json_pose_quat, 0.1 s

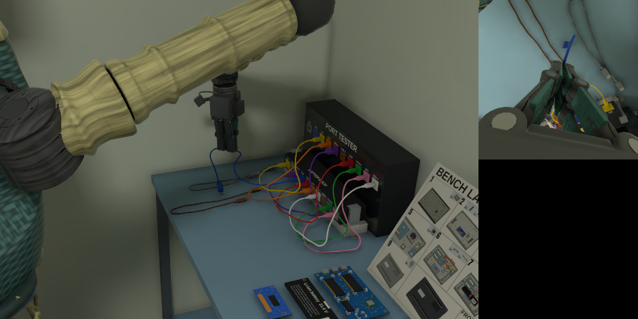R 761 -132 169, 0 -5 -100, 99 10 0, 2. Base. Camera -471 -927 862, 76 47 -45, 53 -85 2
{"arm": {"position": [0.761, -0.132, 0.169], "rotation": [0.018, 0.670, 0.742, -0.018], "gripper": 0.002}, "base": [0.000, 0.000, 0.000]}

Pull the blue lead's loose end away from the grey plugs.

{"arm": {"position": [0.774, -0.107, 0.155], "rotation": [0.018, 0.648, 0.762, -0.017], "gripper": 0.000}}
